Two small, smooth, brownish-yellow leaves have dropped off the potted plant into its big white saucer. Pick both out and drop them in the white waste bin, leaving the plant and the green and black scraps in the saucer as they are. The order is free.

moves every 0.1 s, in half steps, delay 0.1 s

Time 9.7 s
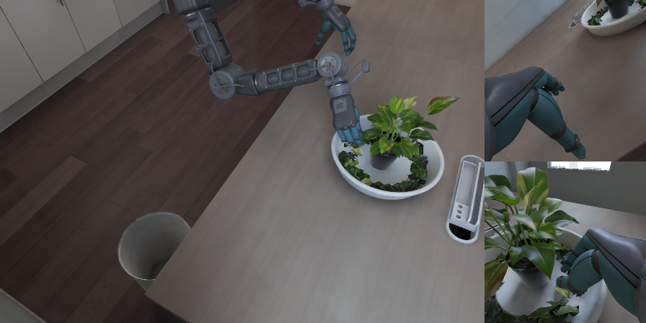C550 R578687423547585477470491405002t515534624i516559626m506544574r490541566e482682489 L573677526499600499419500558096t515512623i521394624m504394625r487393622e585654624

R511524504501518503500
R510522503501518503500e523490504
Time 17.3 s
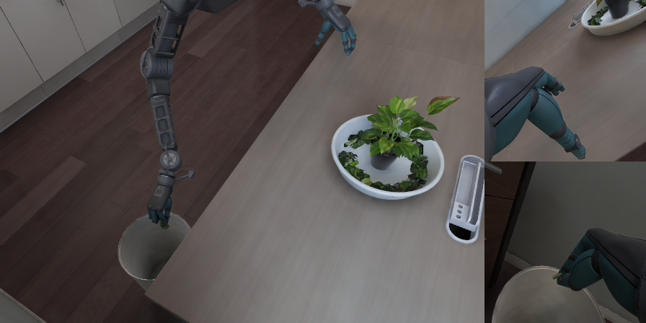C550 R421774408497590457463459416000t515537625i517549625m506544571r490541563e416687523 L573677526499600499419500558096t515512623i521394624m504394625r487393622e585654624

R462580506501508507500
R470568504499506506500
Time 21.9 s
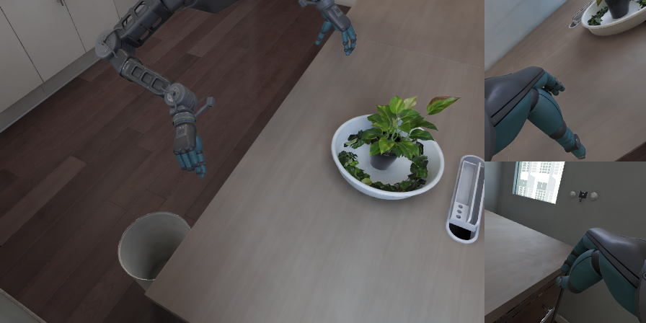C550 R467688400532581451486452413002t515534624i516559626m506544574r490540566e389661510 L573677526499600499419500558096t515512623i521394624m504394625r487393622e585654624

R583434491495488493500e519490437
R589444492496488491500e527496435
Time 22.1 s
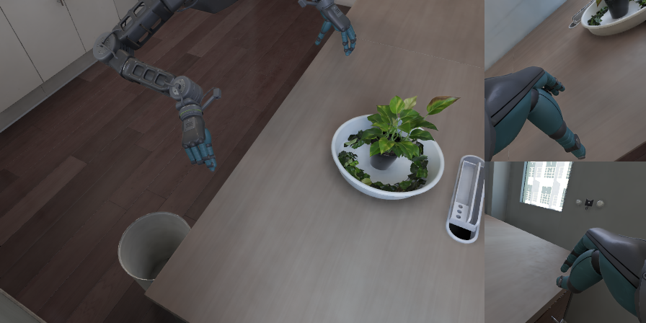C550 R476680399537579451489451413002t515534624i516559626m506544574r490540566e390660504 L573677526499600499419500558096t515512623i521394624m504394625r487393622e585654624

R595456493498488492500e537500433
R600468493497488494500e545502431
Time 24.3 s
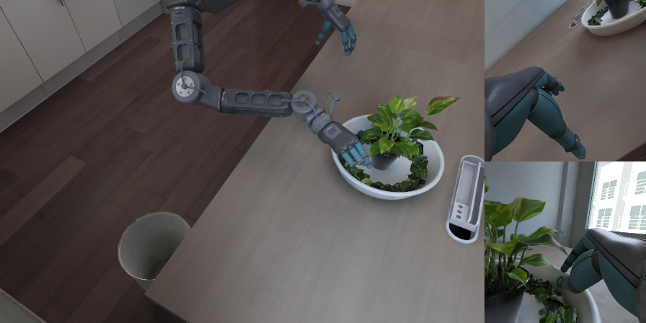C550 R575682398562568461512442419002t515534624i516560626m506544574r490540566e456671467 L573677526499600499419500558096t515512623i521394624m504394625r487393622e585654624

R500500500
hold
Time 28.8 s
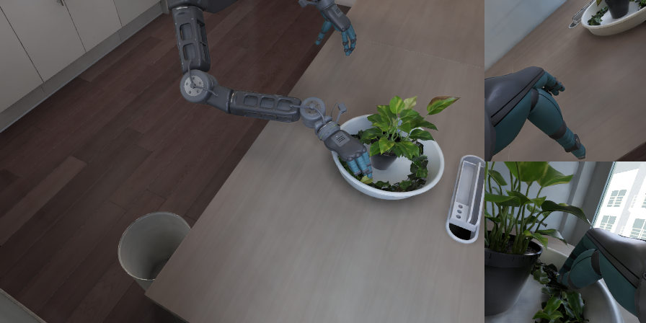C550 R577690397552574456521440423000t515539624i517552626m506544570r490540563e462671468 L573677526499600499419500558096t515512623i521394624m504394625r487393622e585654624

R477454501508502473500
R471442502511504476500
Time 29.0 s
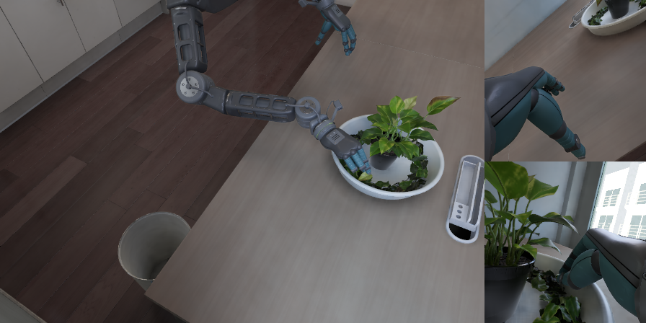C550 R576686397559568457514439422000t515539624i517552626m506544570r490540563e459672468 L573677526499600499419500558096t515512623i521394624m504394625r487393622e585654624

R467438502511504483500
R467448502512504491500
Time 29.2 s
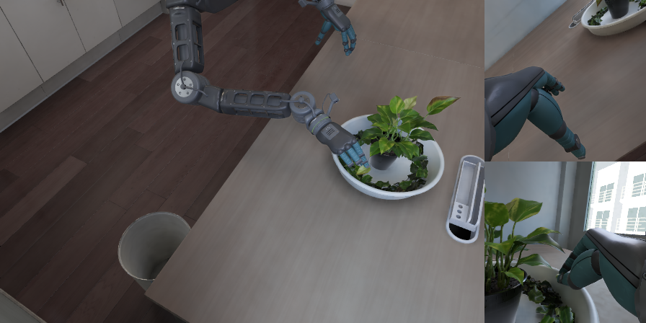C550 R573680398564565459508441419000t515539624i517552626m506544570r490540563e455672468 L573677526499600499419500558096t515512623i521394624m504394625r487393622e585654624

R479470500
hold
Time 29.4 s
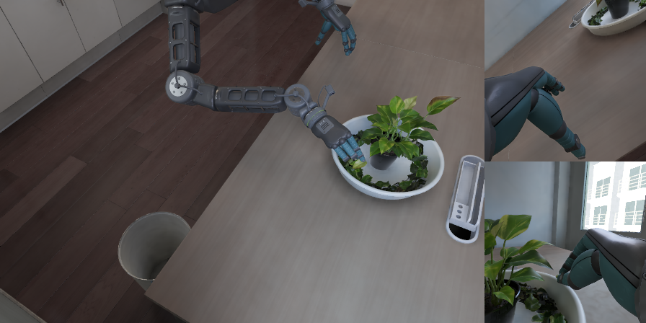C550 R569674398565565461505444417000t515539624i517552626m506544570r490540563e451670467 L573677526499600499419500558096t515512623i521394624m504394625r487393622e585654624

R502500501
hold
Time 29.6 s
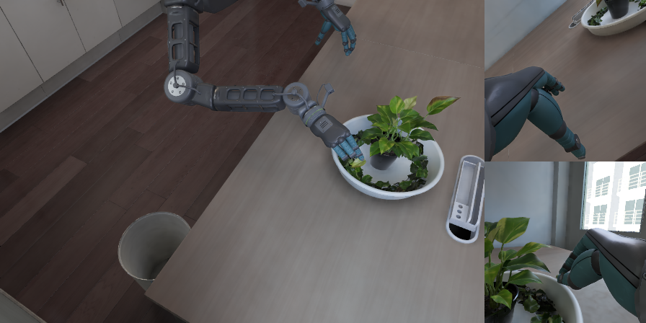C550 R569674398565565461505445417000t515539624i517552626m506544570r490540563e451670467 L573677526499600499419500558096t515512623i521394624m504394625r487393622e585654624

R496498498e494492494
R479484493
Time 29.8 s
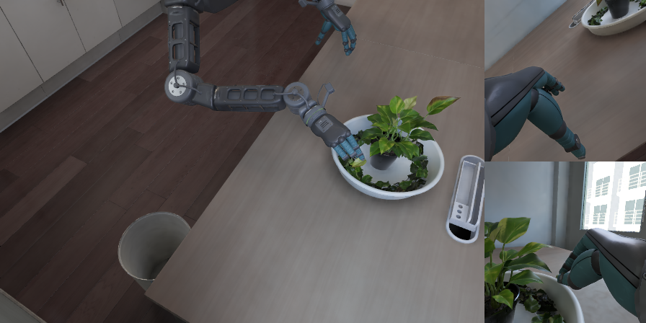C550 R569674398565565461505445417000t515539624i517552626m506544570r490540563e451670467 L573677526499600499419500558096t515512623i521394624m504394625r487393622e585654624

R460470489499502502500
R441466488498504504500
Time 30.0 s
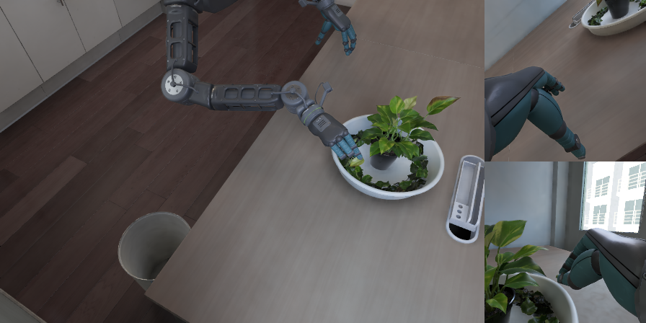C550 R566672397565565461505444417000t515539624i517552626m506544570r490540563e449668465 L573677526499600499419500558096t515512623i521394624m504394625r487393622e585654624

R424470485500506504500
R409480482502506505500e418458487
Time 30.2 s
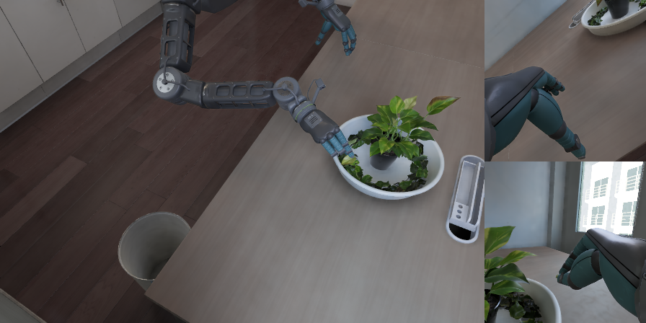C550 R559668395563566459504444417000t515539624i517552626m506544570r490540563e443666464 L573677526499600499419500558096t515512623i521394624m504394625r487393622e585654624

R399490481502508505500e411452492
R394502480503510506500e411456503
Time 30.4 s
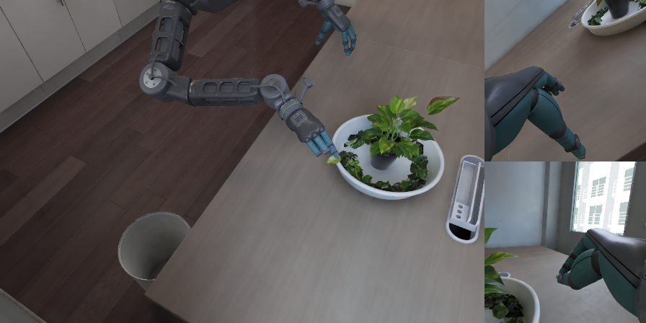C550 R548667393561567458503445417000t515539624i517552626m506544570r490540563e434662463 L573677526499600499419500558096t515512623i521394624m504394625r487393622e585654624

R395512483503510506500e419466515
R397518484503512506500e424478526
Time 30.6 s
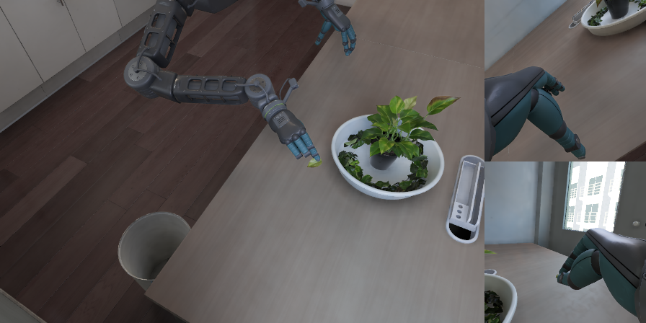C550 R536667391558569456501446416000t515539624i517552626m506544570r490540563e425657463 L573677526499600499419500558096t515512623i521394624m504394625r487393622e585654624

R396518486503512506500
R392518488503512506500
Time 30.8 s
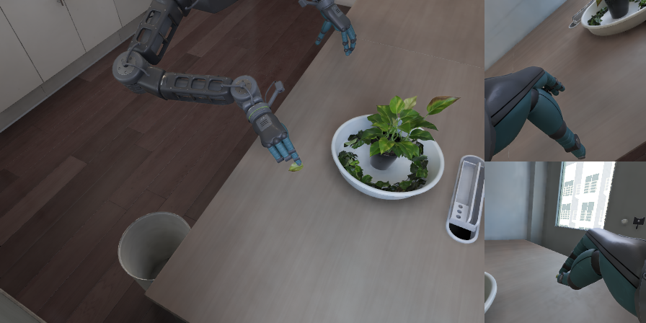C550 R525669390554571455499447415000t515539624i517552626m506544570r490540563e416654466 L573677526499600499419500558096t515512623i521394624m504394625r487393622e585654624

R391520490504512509500e437506552
R391518495504512509500e440502554
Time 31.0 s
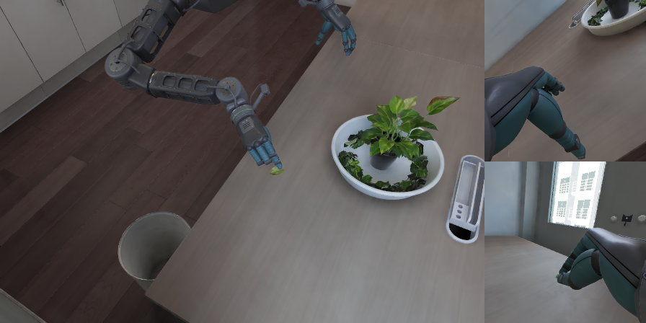C550 R513671389551573454496448415000t515539624i517552626m506544570r490540563e409655472 L573677526499600499419500558096t515512623i521394624m504394625r487393622e585654624

R392516497503510506500e445502559
R393516500503510506500e447502562
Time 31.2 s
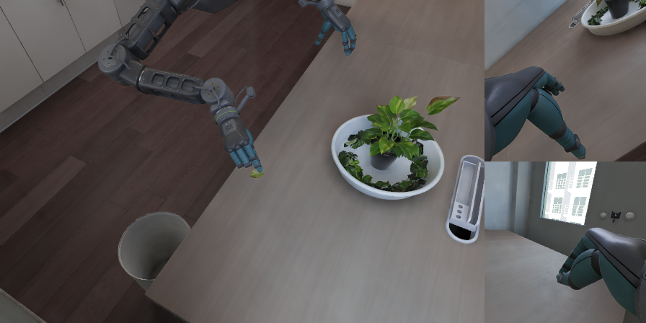C550 R501673389546575453494449414000t515539624i517552626m506544570r490540563e403655477 L573677526499600499419500558096t515512623i521394624m504394625r487393622e585654624

R393520503502512508500e453502563
R397528505502512508500e458502564
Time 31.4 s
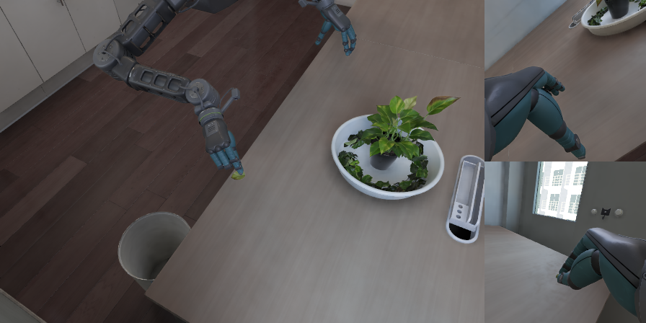C550 R489675389543577452492450414000t515539624i517552626m506544570r490540563e397655484 L573677526499600499419500558096t515512623i521394624m504394625r487393622e585654624

R400540507503512506500e472518571
R407554510503514506500e484534574
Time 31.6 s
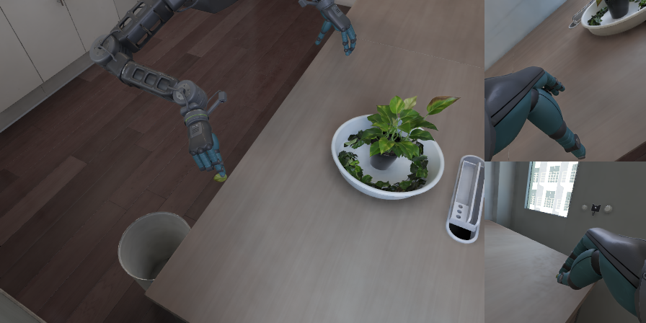C550 R477678390538578451490451414000t515539624i517552626m506544570r490540563e392655492 L573677526499600499419500558096t515512623i521394624m504394625r487393622e585654624

R417568514502514508500
R424578513504512509500
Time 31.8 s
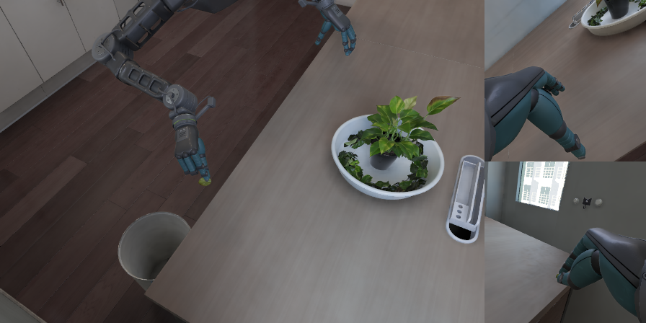C550 R467685391534580450487452413000t515539624i517552626m506544570r490540563e391659500 L573677526499600499419500558096t515512623i521394624m504394625r487393622e585654624

R430582511505512507500
R436588513505514507500e508528548
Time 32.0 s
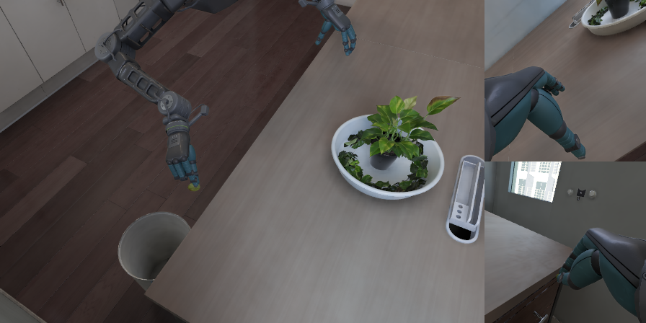C550 R459693393529582450485453413000t515539624i517552626m506544570r490540563e390661506 L573677526499600499419500558096t515512623i521394624m504394625r487393622e585654624

R442594514503512506500e514532544
R447596514503512506500e520536543
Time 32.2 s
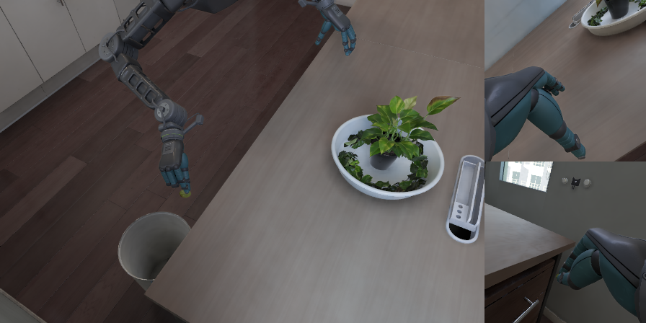C550 R452703395524583450482454413000t515539624i517552626m506544570r490540563e391664512 L573677526499600499419500558096t515512623i521394624m504394625r487393622e585654624

R450598516503512506500e526540540
R453596515502512508500e533540536
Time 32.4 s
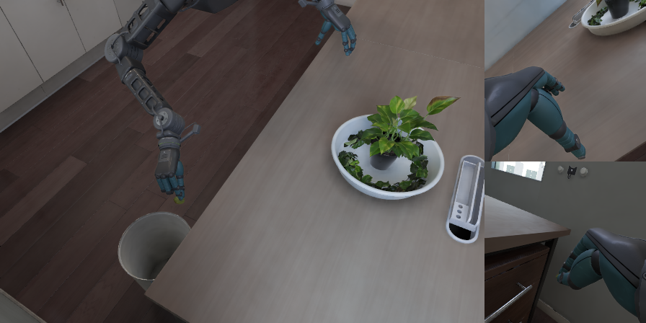C550 R447714396520584450479454414000t515539624i517552626m506544570r490540563e393668516 L573677526499600499419500558096t515512623i521394624m504394625r487393622e585654624

R454598513502512508500
R456600514503512506500
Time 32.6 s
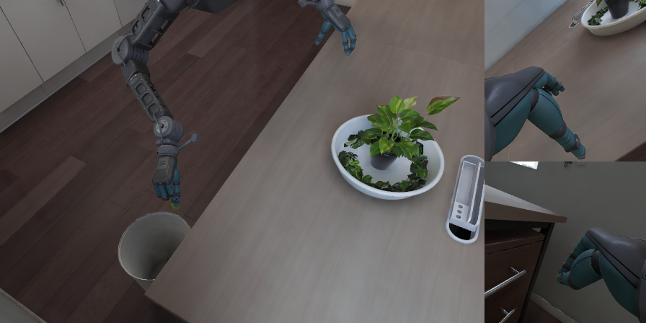C550 R441724398516585450477454414000t515539624i517552626m506544570r490540563e396673520 L573677526499600499419500558096t515512623i521394624m504394625r487393622e585654624

R457600515503512506500
R457600515505512507500e546538516
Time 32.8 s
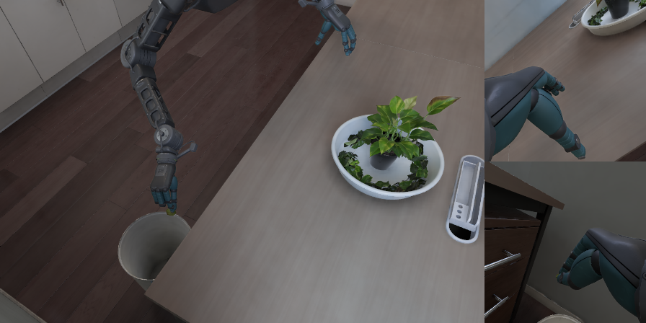C550 R436735400512586451474455415000t515539624i517552626m506544570r490540563e402678524 L573677526499600499419500558096t515512623i521394624m504394625r487393622e585654624

R456600514505512507500e544532508
R454600513503512506500e555536508
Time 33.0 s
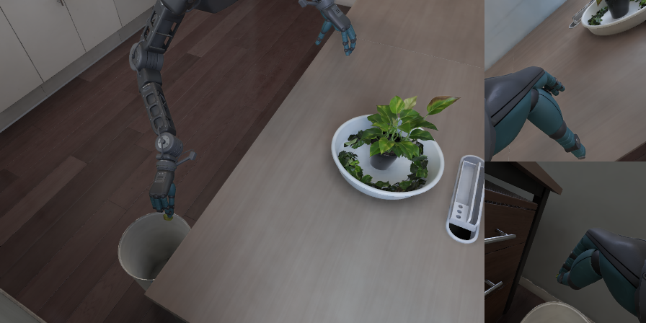C550 R432746402507588452472456415000t515539624i517552626m506544570r490540563e407682526 L573677527499600499419500558096t515512623i521394624m504394625r487393622e585654624

R456600514502512508500e571540505
R456600517502512508500e582540497
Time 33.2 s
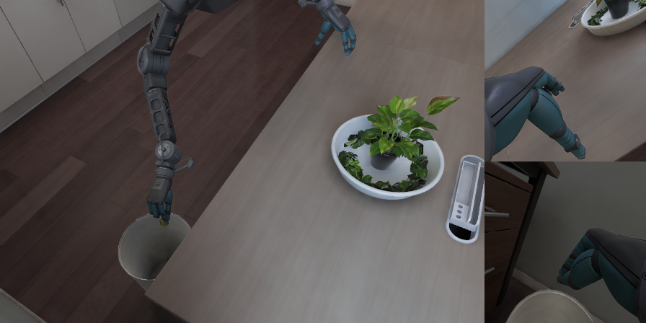C550 R427757403503588453469456416000t515539624i517552626m506544570r490540563e413686526 L573677526499600499419500558096t515512623i521394624m504394625r487393622e585654624

R459600516503512506500e570530481
R461600517503510506500e534510459
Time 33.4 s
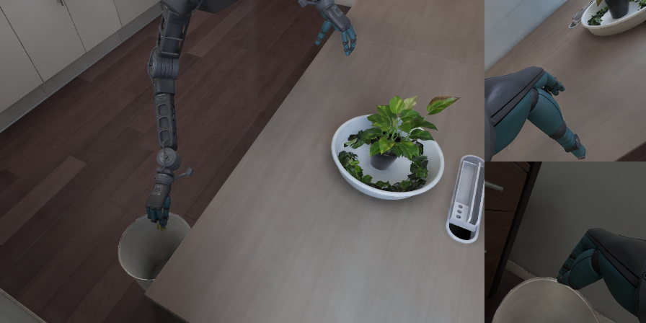C550 R422768405499589454467456417000t515539624i517552626m506544570r490540563e421690526 L573677526499600499419500558096t515512623i521394624m504394625r487393622e585654624

R461592513503510506500e508498440
R463578509503510506500
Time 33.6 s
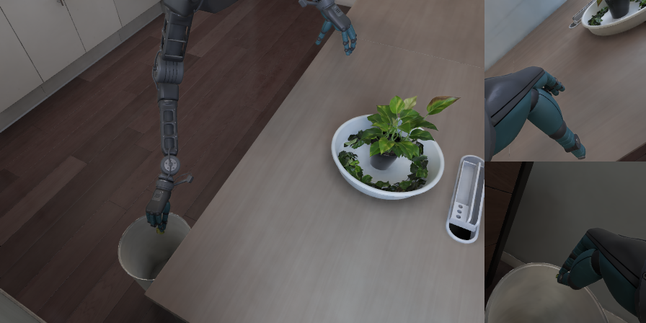C550 R418779407496589455465457417000t515539624i517552626m506544570r490540563e426692522 L573677526499600499419500558096t515512623i521394624m504394625r487393622e585654624

R470566509503508506500
R480554507503506504500
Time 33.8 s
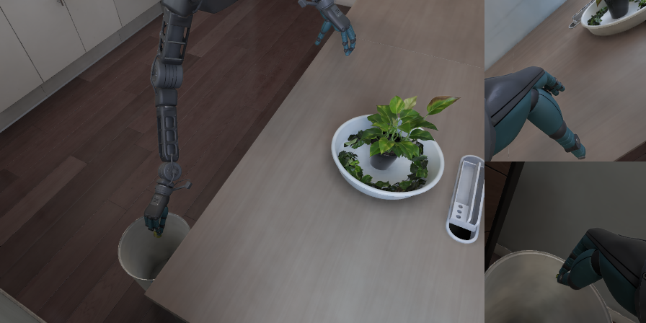C550 R414787408492590456463457418000t515539624i517552626m506544570r490540563e426691515 L573677526499600499419500558096t515512623i521394624m504394625r487393622e585654624

R483538506
R487520502502504501500
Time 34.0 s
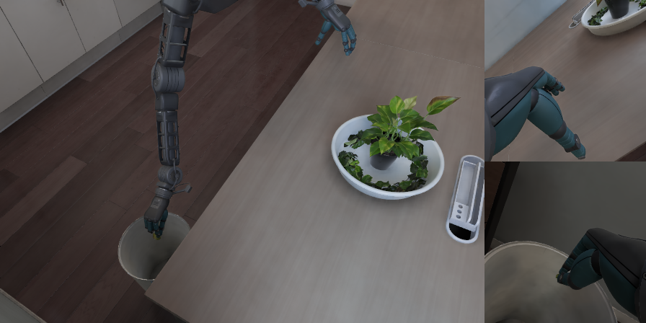C550 R412792409490590457462457418000t515540624i517552626m506544570r490540563e428690507 L573677526499600499419500558096t515512623i521394624m504394625r487393622e585654624

hold
hold
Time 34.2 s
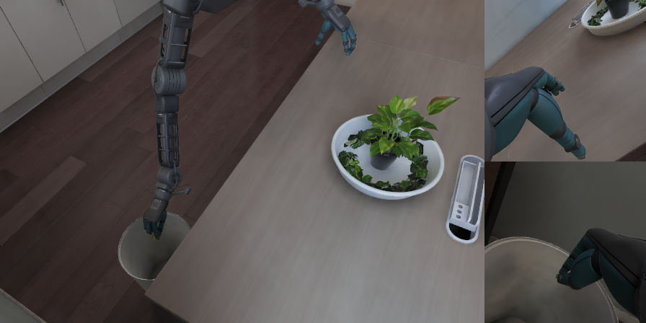C550 R411794409489590457461457419000t515540624i517552626m506544570r490540563e429690504 L573677526499600499419500558096t515512623i521394624m504394625r487393622e585654624

hold
Rt500502499i500498499
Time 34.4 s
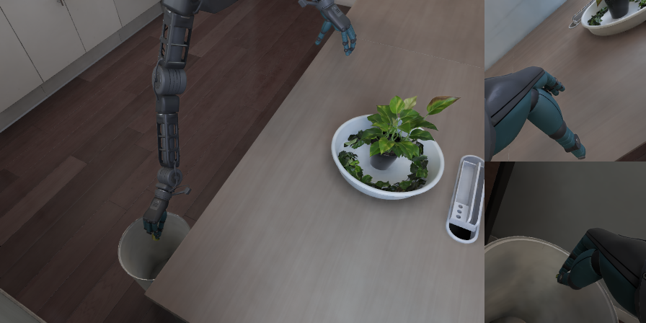C550 R411794410489590458461457419000t515540624i517552626m506544570r490540563e429690503 L573677526499600499419500558096t515512623i521394624m504394625r487393622e585654624

Rt500501500i500499500
Rt500499500i500501500
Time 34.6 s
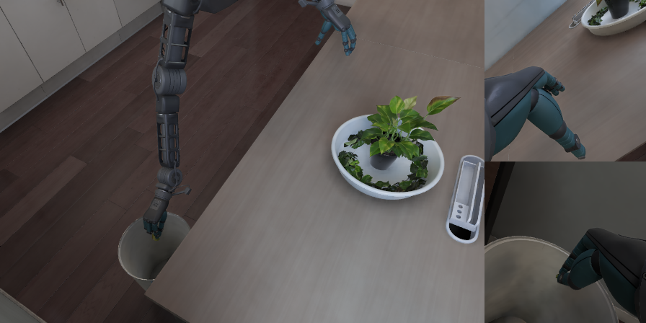C550 R411794409489590458461457419000t515539624i517552625m506544570r490540563e430690503 L573677526499600499419500558096t515512623i521394624m504394625r487393622e585654624

Rt500496500i500503500
Rt500494500i499506500
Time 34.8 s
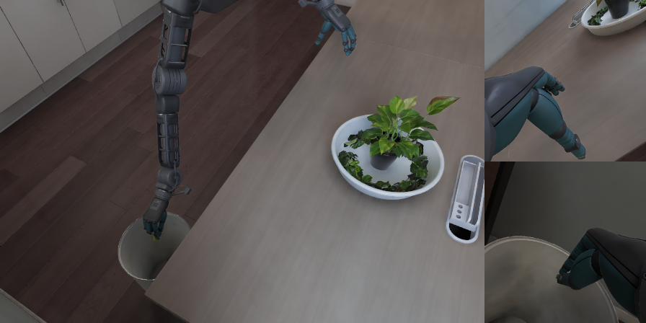C550 R411794409489590458461457419000t515538625i517552626m506544570r490540563e429690503 L573677526499600499419500558096t515512623i521394624m504394625r487393622e585654624

Rt500486499i498520499m500500502r500500502
Rt500489500i498518500m500500503
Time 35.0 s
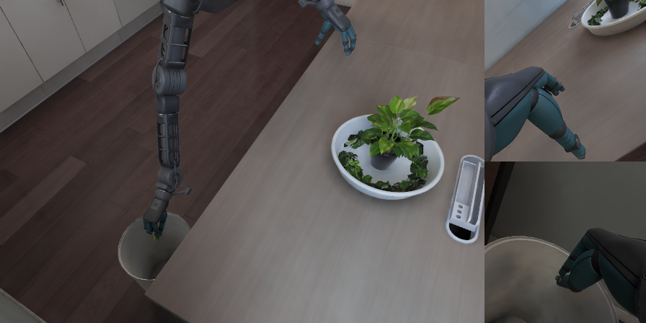C550 R411794410489590458461457419000t515535624i516553626m506544570r490540563e429690504 L573677526499600499419500558096t515512623i521394624m504394625r487393622e585654624

Rt500493500i499511498m500500503r500500502
Rt500499500r500500502
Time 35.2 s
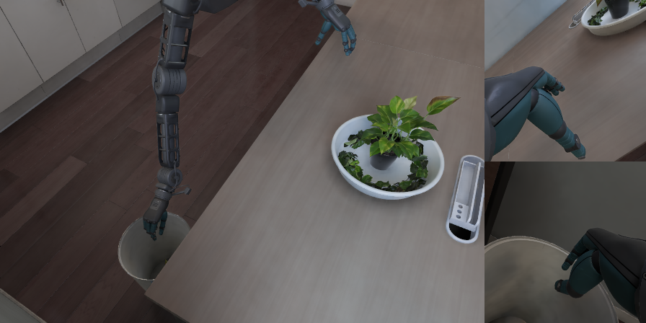C550 R411794409489590458461457419014t515526624i515567626m506544573r490540565e429690504 L573677526499600499419500558096t515512623i521394624m504394625r487393622e585654624

Rm500500501
Ri500499500
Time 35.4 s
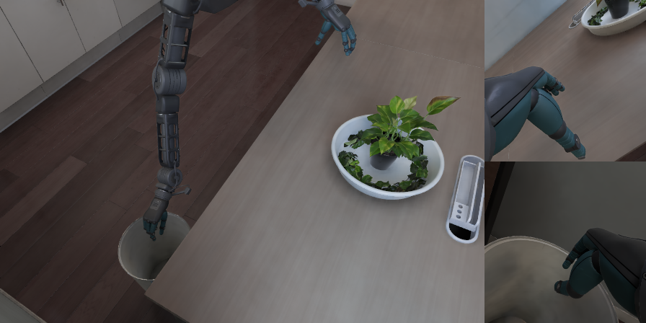C550 R411794410489590458461457418015t515526624i515568625m506544574r490540566e429690504 L573677526499600499419500558096t515512623i521394624m504394625r487393622e585654624

hold
hold
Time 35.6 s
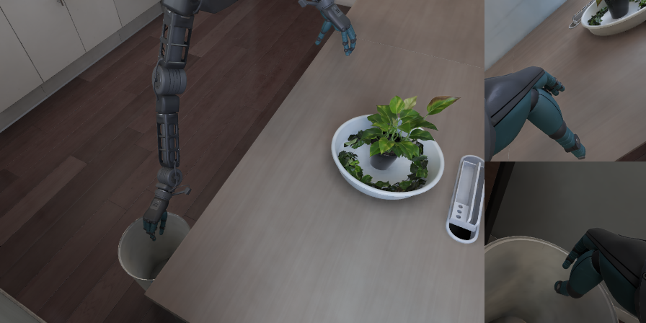C550 R411794409489590458461457418015t515526624i515567625m506544574r490540566e429690504 L573677526499600499419500558096t515512623i521394624m504394625r487393622e585654624

R512482507
R520460513
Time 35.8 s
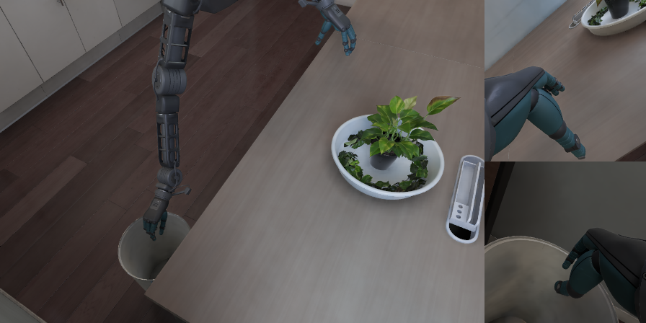C550 R411793409489590458461457418015t515526624i515567625m506544574r490540566e429690504 L573677526499600499419500558096t515512623i521394624m504394625r487393622e585654624

R521442523
R526430523
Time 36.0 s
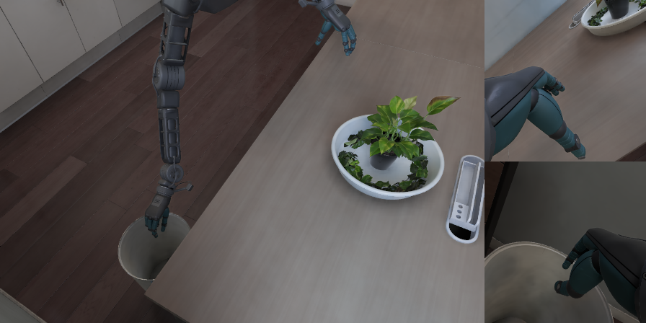C550 R414788411489590458461457418015t515526624i515567625m506544574r490540566e428691512 L573677526499600499419500558096t515512623i521394624m504394625r487393622e585654624

R531418522
R534416521497498501500
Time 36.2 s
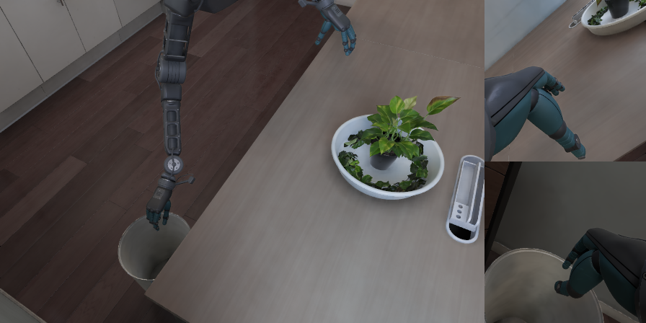C550 R417780414489590458460457419015t515526624i515567625m506544574r490540566e428693523 L573677527499600499419500558096t515512623i521394624m504394625r487393622e585654624

R530424521
R527436517e472486542
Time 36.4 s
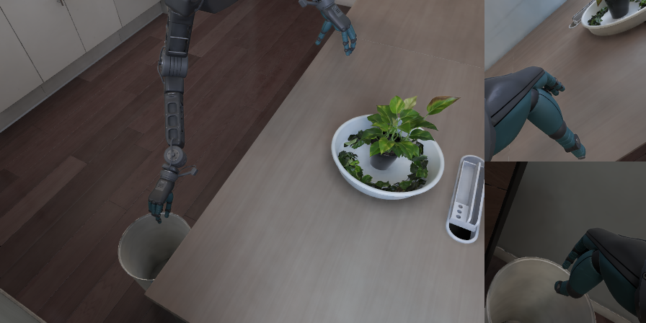C550 R421771416490590457461457419015t515526624i515567625m506544574r490540566e429693533 L573677526499600499419500558096t515512623i521394624m504394625r487393622e585654624

R523450513e460482523
R518464510e460482510
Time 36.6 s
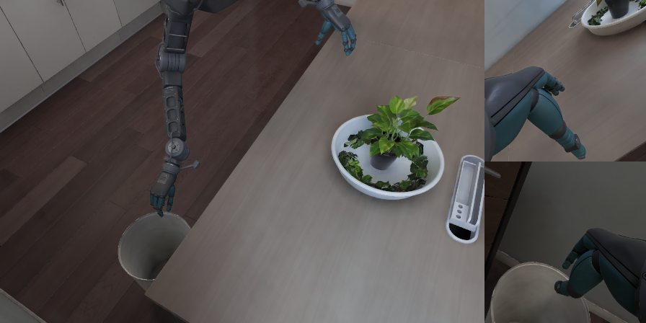C550 R423765418489590457461457419015t515526624i515567625m506544574r490540566e427691538 L573677527499600499419500558096t515512623i521394624m504394625r487393622e585654624

R511480506
hold
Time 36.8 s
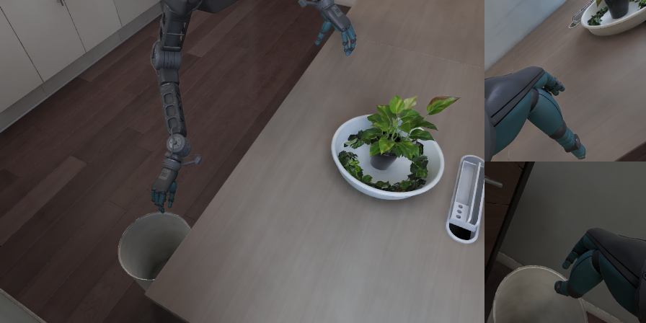C550 R425761419489590457461456419015t515526624i515567625m506544574r490540566e422689539 L573677526499600499419500558096t515512623i521394624m504394625r487393622e585654624

hold
hold
